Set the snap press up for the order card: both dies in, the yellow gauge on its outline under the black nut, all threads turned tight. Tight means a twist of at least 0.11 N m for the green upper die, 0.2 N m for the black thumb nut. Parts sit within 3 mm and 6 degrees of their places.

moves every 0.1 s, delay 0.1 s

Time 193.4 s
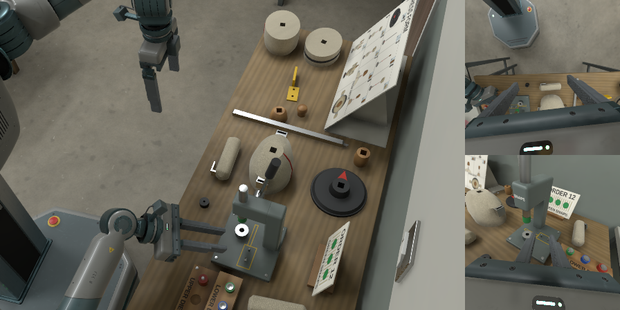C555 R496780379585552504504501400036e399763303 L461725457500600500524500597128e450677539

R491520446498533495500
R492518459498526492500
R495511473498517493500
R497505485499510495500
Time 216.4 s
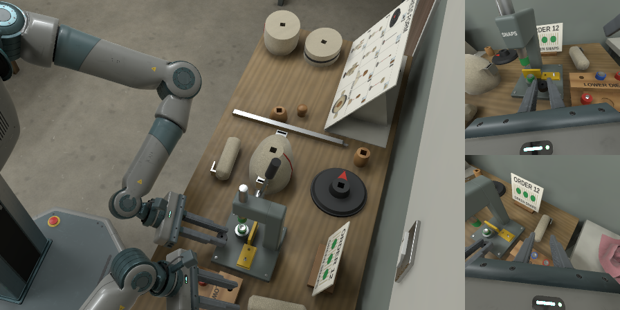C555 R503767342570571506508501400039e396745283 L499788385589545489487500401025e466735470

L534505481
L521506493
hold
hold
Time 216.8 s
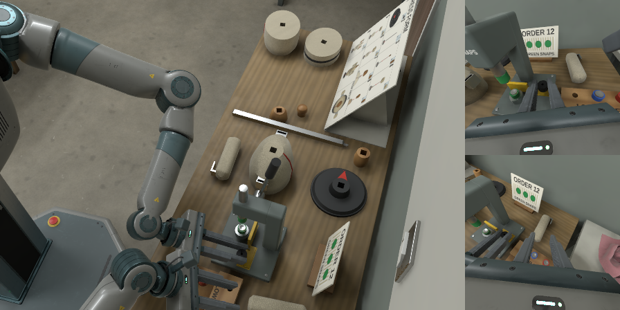C555 R503767342570571506508501400039e396745283 L510789376588546492491501400025e466733461

hold
hold
L501502502
L502504502
L502506502
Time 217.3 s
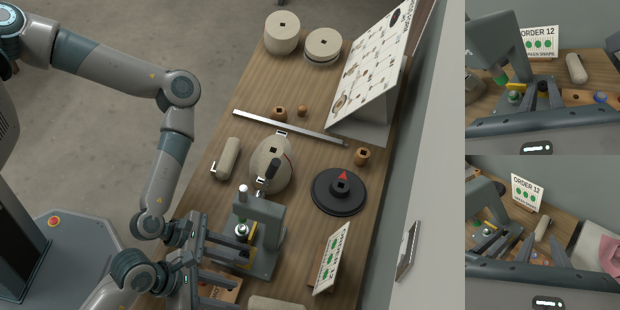C555 R503767342570571506508501400039e396745283 L511790376588546491490500400025e466733461

L501506501
L500506501500500501500
L499506501
L499504501
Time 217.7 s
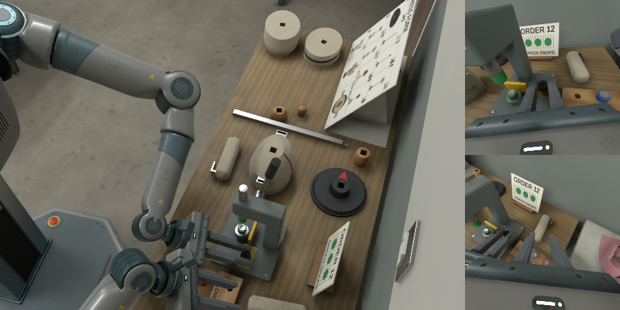C555 R503767342570571506508501400039e396745283 L512792376588546491490500400024e465734461

L499502501500501500500
L500500501500506500500
L500500500500513500500
L500500499500523500500
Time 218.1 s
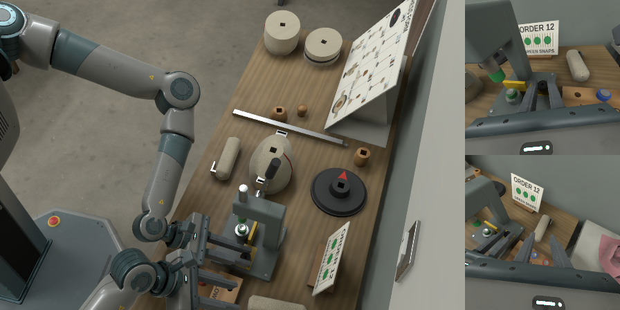C555 R503767342570571506508501400039e396745283 L512793376588547490489500401024e465734462

L500500499500530500500
L499500499500534500500
L499500499500534500500
L498500500500529500500
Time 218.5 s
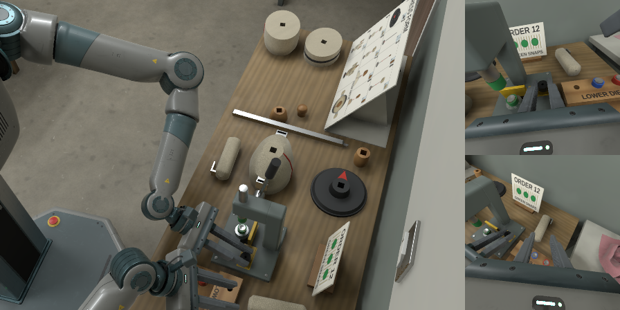C555 R503767342570571506508501400039e396745283 L512793375581547465460500408024e468729477

L498500500500522500500
L499498501
L499496501500506500500
hold
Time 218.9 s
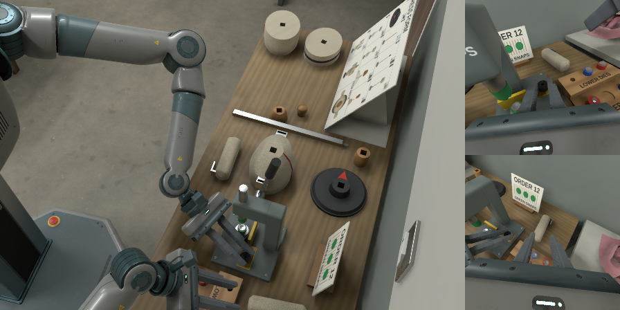C555 R503767342570571506508501400039e396745283 L512793375568547444436500423024e469723489

hold
hold
L499496501500500500510
L499496501500500500508
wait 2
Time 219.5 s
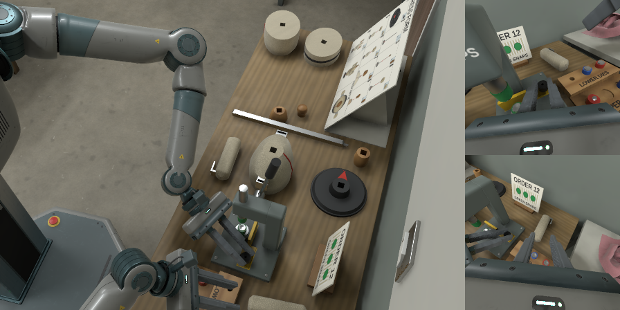C555 R503767342570571506508501400039e396745283 L512793375567547443435500424024e469722489

hold
hold
L499501501500499500500e501499496
L500501501499495499500
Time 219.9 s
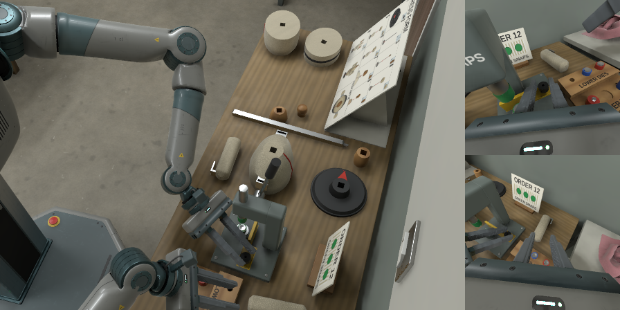C555 R503767342570571506508501400039e396745283 L512792375567547442435500424032e469722490

L500499501497489496500
L499499501495481493497
L499499502494473490500
L500499503494469488500
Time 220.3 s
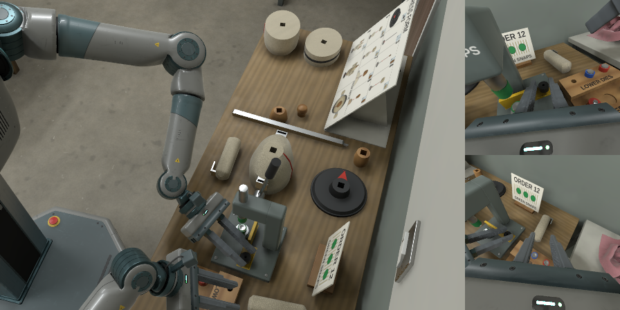C555 R503767342570571506508501400039e396745283 L512792375572545446440500420032e468726486

L499499503495468487500
L499499503496474488500
L498499502497481491500
L498499499498488495500
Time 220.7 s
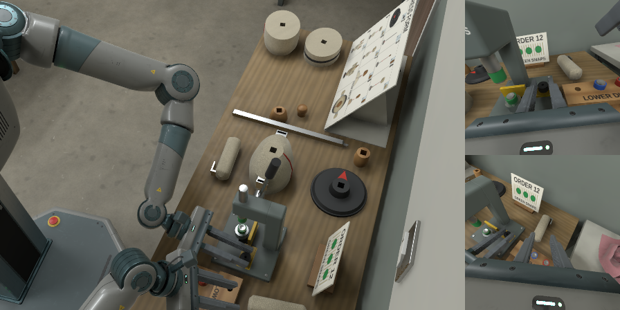C555 R503767342570571506508501400039e396745283 L512792376591530473472500404029e463740471

L499498495
L510500493500498499500
L523502492
L534504490e503492489
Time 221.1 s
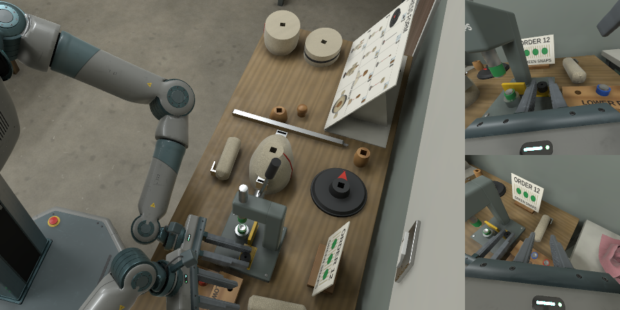C555 R503767342570571506508501400039e396745283 L513793375595526483483500402030e461744465

L539504491
L530504498
L516502507
L494498512
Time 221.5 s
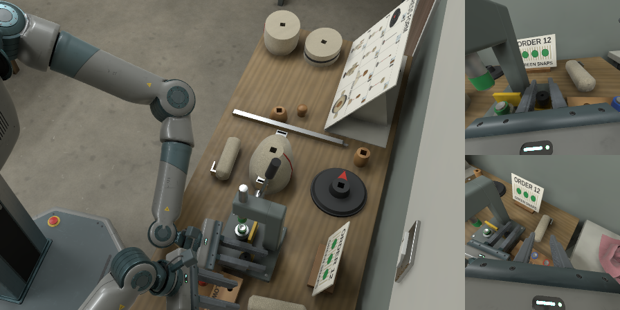C555 R503767342570571506508501400039e396745283 L524794373595526483482500402030e462742462

L476495513
L462493513
L458493512
L467494504
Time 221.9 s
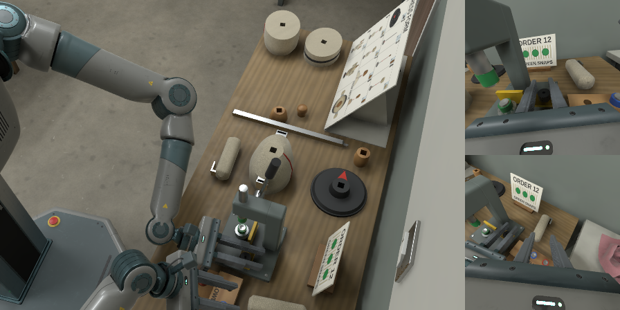C555 R503767341570571506508501400039e396745283 L519794375595526482481500402030e462742465

L482496496
L505499491
L524502489e502495486
L538504490e503493487
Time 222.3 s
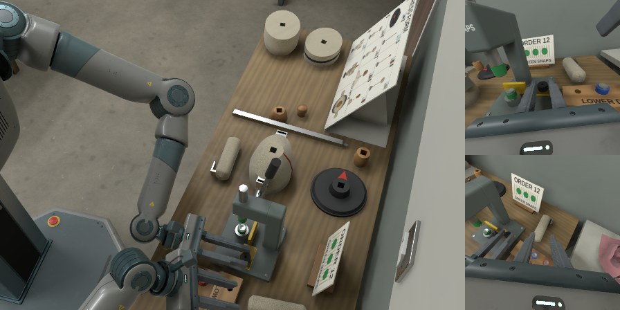C555 R503767342570571506508501400039e396745283 L512792375595526482482500402030e461744465

L541505491e503492488
L531504499
L515502507
L494499512
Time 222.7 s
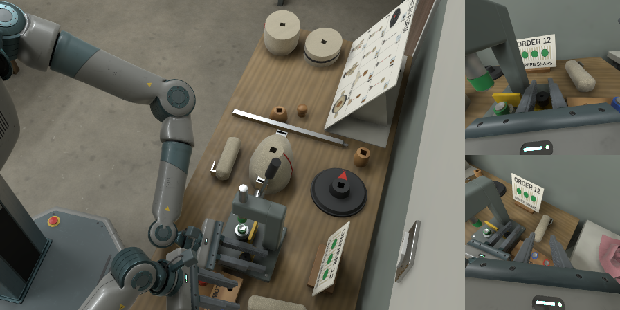C555 R503767342570571506508501400039e396745283 L524794373595526483482500402030e462742462

L475495513
L462493514
L458493512
L466494504
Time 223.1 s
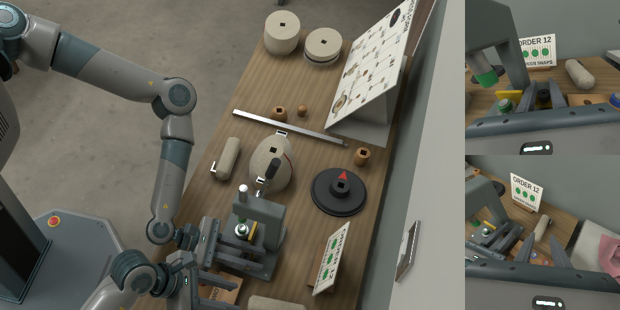C555 R503767341570571506508501400039e396745283 L521794375595526482481500402030e462742465

L481496495
L504499490
L524502489e502495486
L537504490
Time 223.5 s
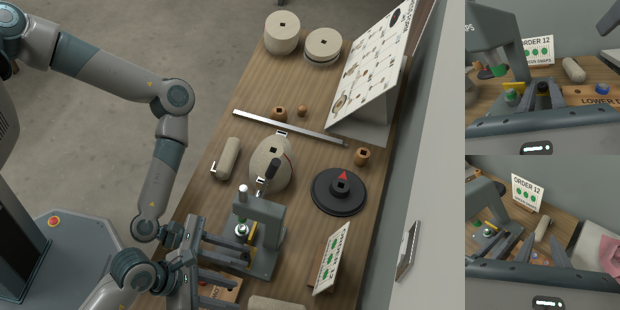C555 R503767342570571506508501400039e396745283 L512793376595526483482500402030e461744465

L541505492
L531504499
L516501507
L494498512
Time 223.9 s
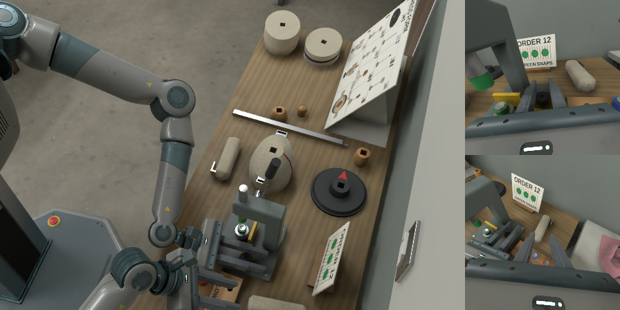C555 R503767342570571506508501400039e396745283 L524794373595526483482500402030e462742463

L475495513
L463493513
L461493513
L471494511
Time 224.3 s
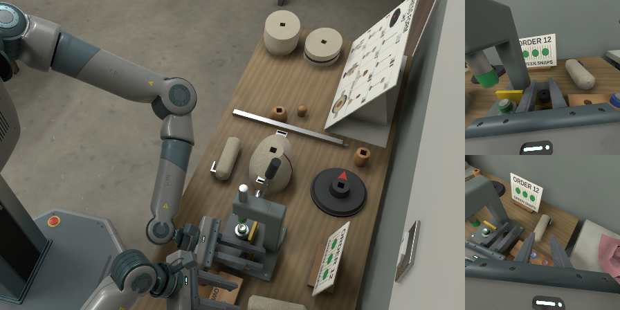C555 R503767341570571506508501400039e396745283 L519794375595526482481500402030e462743466

hold
hold
hold
hold
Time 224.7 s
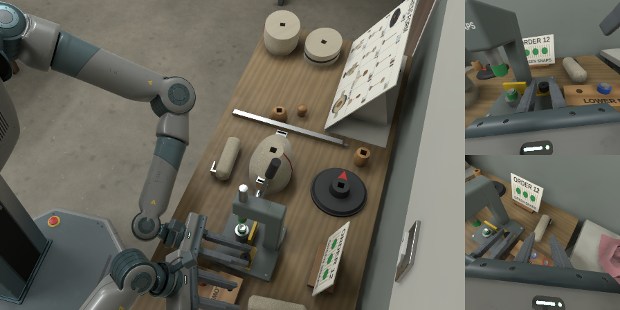C555 R503767342570571506508501400039e396745283 L512793377595526481481500402030e461744467

hold
L500498499e500498492
L501498493
L511499490
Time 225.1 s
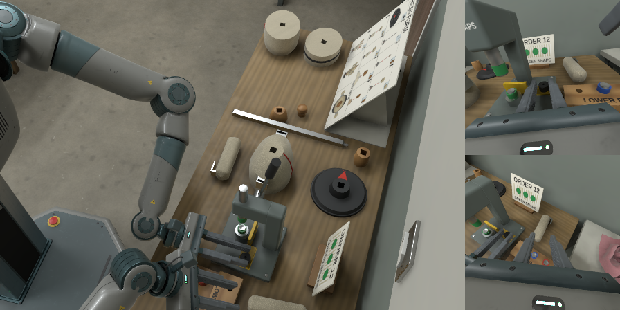C555 R503767342570571506508501400039e396745283 L512793377595526482481500402029e461744467

L523502489
L534504491
L538505491
L530504499
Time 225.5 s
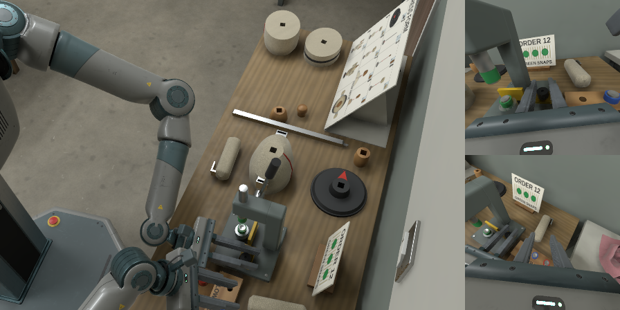C555 R503767342570571506508501400039e396745283 L519793374595526483482501402030e461743464

L516502507
L494498512
L475495513e501501511
L461493514e500503511
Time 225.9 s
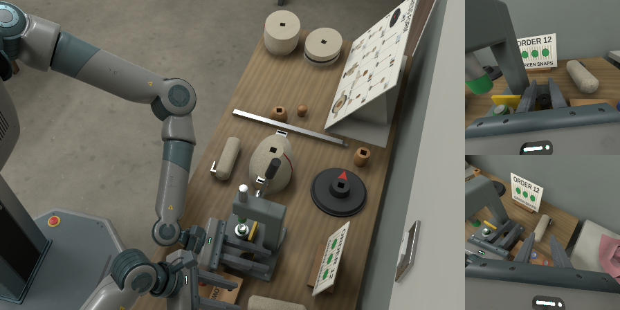C555 R503767341570571506508501400039e396745283 L524794374595526482481500402030e462742464

L457493512e498505508
L467494504e497505500
L482496495
L504499490
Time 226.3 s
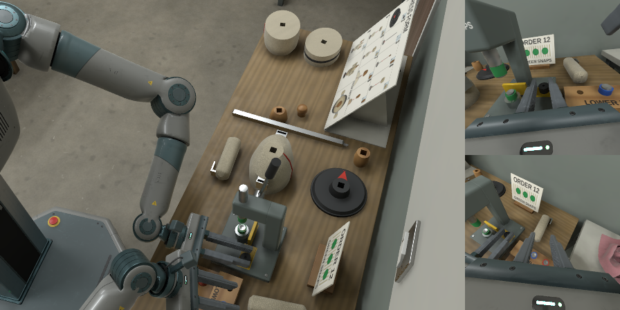C555 R503767342570571506508501400039e396745283 L512793376595526482481500402030e461743466

L523502489
L537504490
L541505492
L532503499
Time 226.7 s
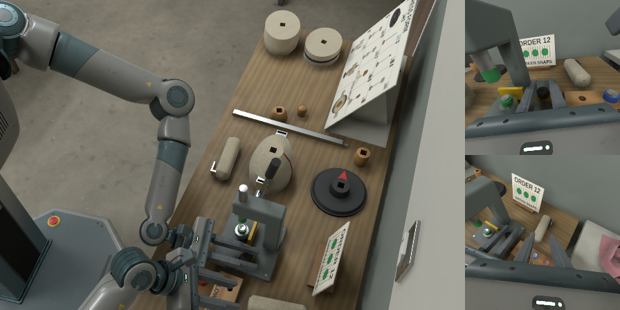C555 R503767342570571506508501400039e396745283 L517793375595526483482501402030e461743464

L518501507
L495498512
L475496513e501501511
L463494513
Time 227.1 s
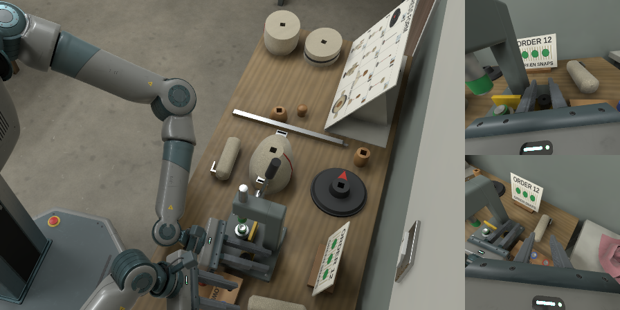C555 R503767341570571506508501400039e396745283 L524794374595526482481500402030e462742464

L460494513500499500500
L469496509500493500500
L481498506500486500500
L490500503500483500500
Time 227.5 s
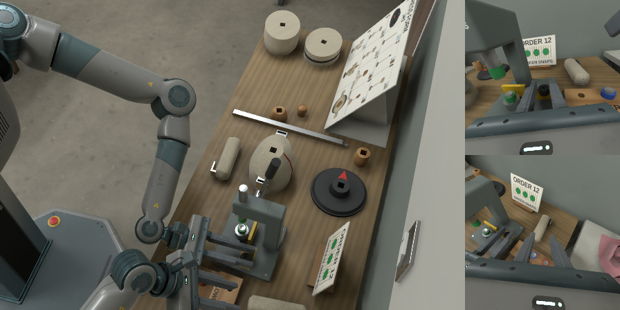C555 R503767342570571506508501400039e396745283 L514793376596525485485500401030e461744465

L495501501501483500470
hold
L499501503500493500500
hold
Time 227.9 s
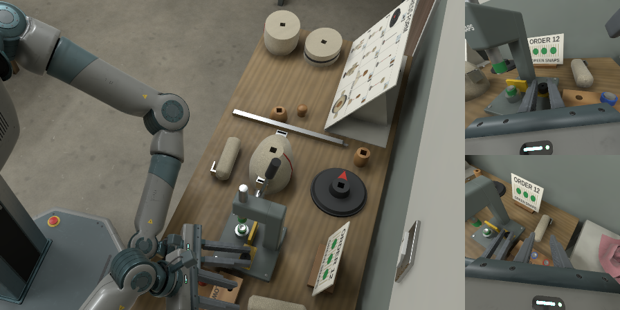C555 R503767342570571506508501400039e396745283 L512793376597525502502500400024e457748456

L499501502500500501500
L499501501500506501500
L499501501500512501500
L500501500500520501500
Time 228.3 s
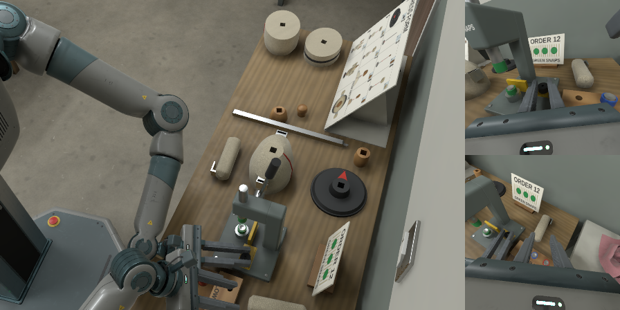C555 R503767342570571506508501400039e396745283 L512793376597525501501500400024e457748455

L499501500500525500500e516480546
L499501499500529500500
L499500499500530500500
L499500499501530501500
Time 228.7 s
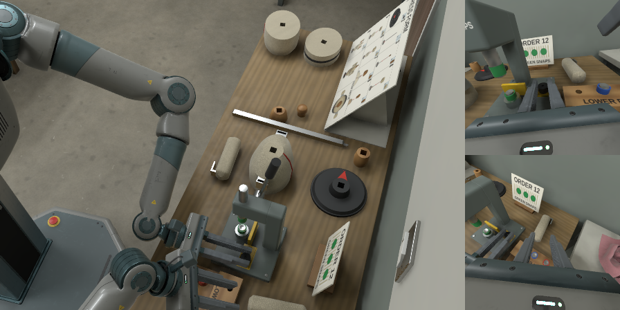C555 R503767342570571506508501400039e396745283 L512793376594525476475500403025e461743467

L498500500501529501500
L497501501501525501500
L496501502501520500500
L496501502501512500500
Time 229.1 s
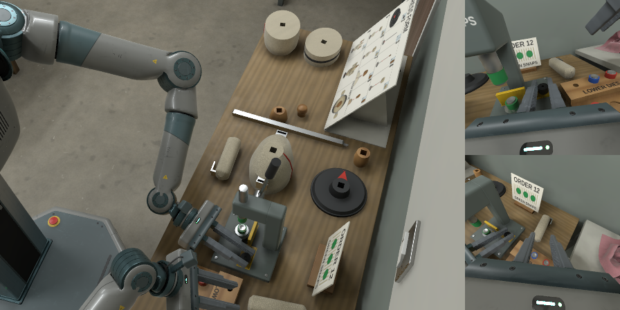C555 R503767342570571506508501400039e396745283 L513793375582526449447499415026e465735482

hold
hold
hold
hold
L498500503501501500510
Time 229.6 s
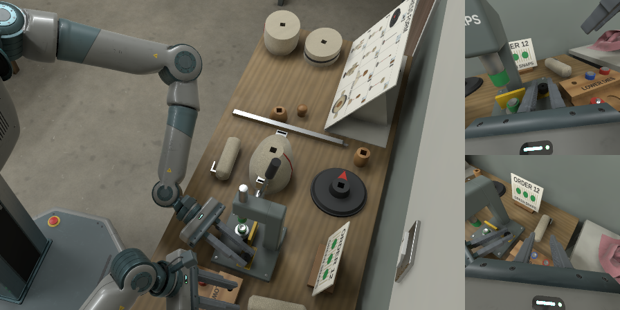C555 R503767342570571506508501400039e396745283 L512793374578525443441500419026e465733486

hold
hold
hold
L494498503
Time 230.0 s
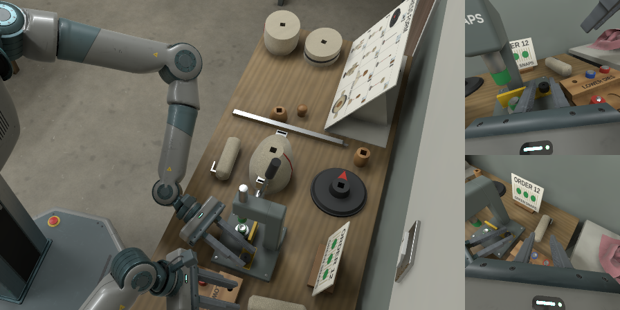C555 R503767342570571506508501400039e396745283 L512793375578526443441500419036e465733487

L487495509
L480489512499501500505
L478479510499502500500
L481471502500502500509e505484507
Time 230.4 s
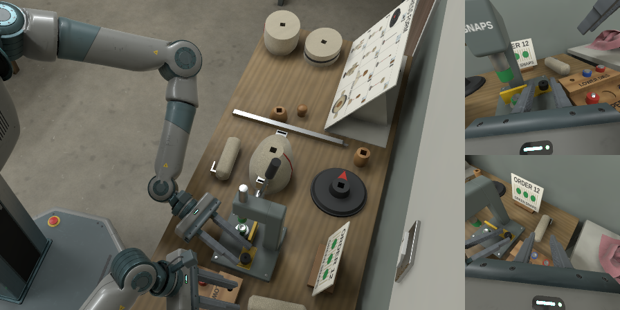C555 R503767342570571506508501400039e396745283 L508791378578526443440500420041e465733489

L486465495500501500500e508479498
L482470501501498500500
L470481519501494501500
L459491537501493501500
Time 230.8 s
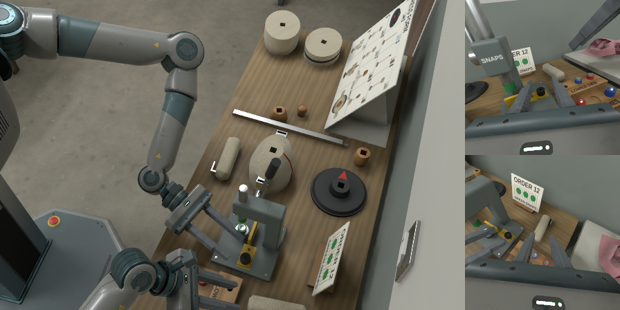C555 R503767342570571506508501400039e396745283 L504782377577526442440500420050e467727491

L455494546500494501500
L461490541499498500500e491503531
L472486530499503499500
L484485517499505498500
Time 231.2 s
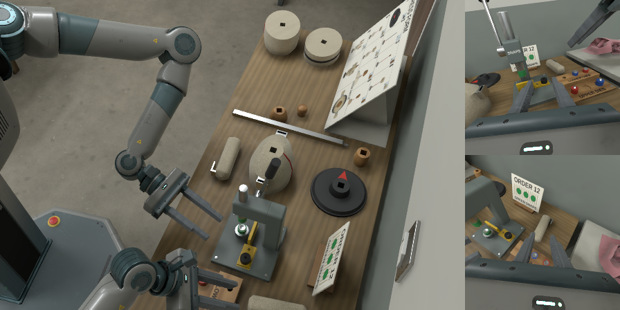C555 R503767342570571506508501400039e396745283 L489779391580527447445500417050e465729499

L492489508
hold
hold
L499499500500501500500
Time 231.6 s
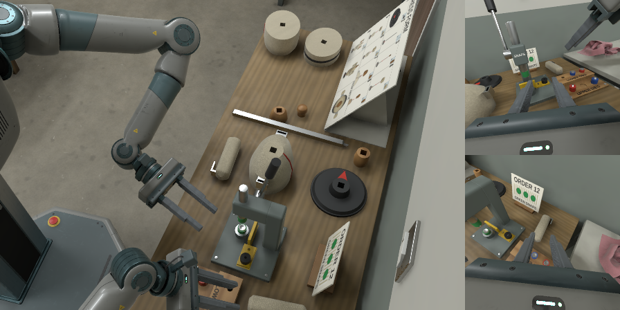C555 R503767342570571506508501400039e396744283 L487776394578526443441500419050e464727505

hold
hold
hold
hold
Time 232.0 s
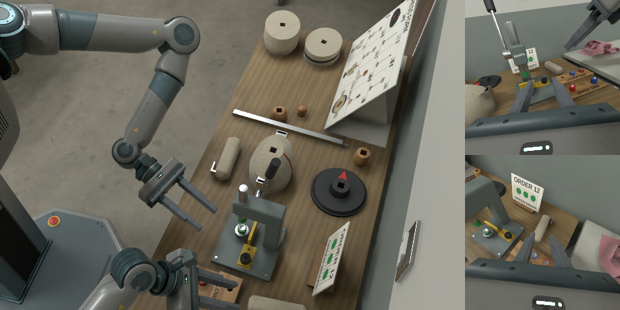C555 R503767342570571506508501400039e396744283 L487776394578526443440500420050e464726505

hold
hold
hold
hold
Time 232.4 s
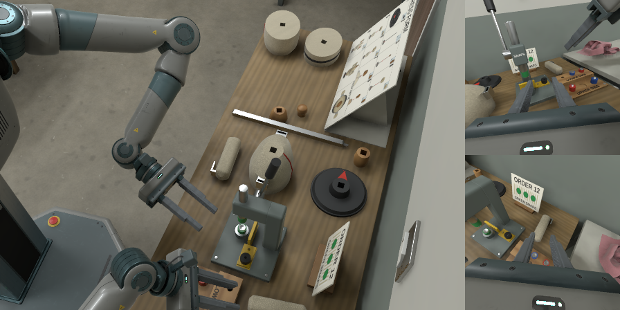C555 R503767342570571506508501400039e396744283 L487776394578526443440500420050e464726505

hold
hold
hold
hold
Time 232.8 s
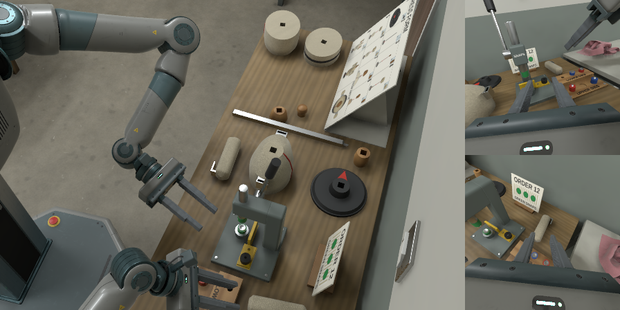C555 R503767342570571506508501400039e396744283 L487776394578526443440500420050e464726505

done
